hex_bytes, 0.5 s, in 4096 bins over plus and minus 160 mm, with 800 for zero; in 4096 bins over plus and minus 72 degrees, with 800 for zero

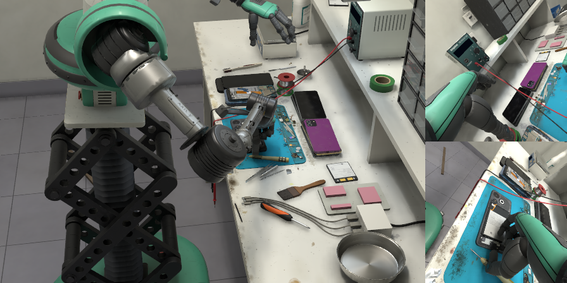R 104 1118 1537, 3 100 -6, 2 6 100, 19, tips 17 24 107, 16 72 109, 6 44 74, -10 40 66, -22 39 59. L 157 914 1783, 27 95 -15, -84 31 46, 96, tips 15 12 123, 21 -106 124, 4 -106 125, -13 -107 122, -28 -104 102. Base. Camera 1888, -1 58 81, 100 1 0

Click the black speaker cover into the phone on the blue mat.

8167CA8107E8838D52C6D8008008008017F47F1800800800800800800800800800800800800800800800000800800800800800800800800800800800800800800800800800800
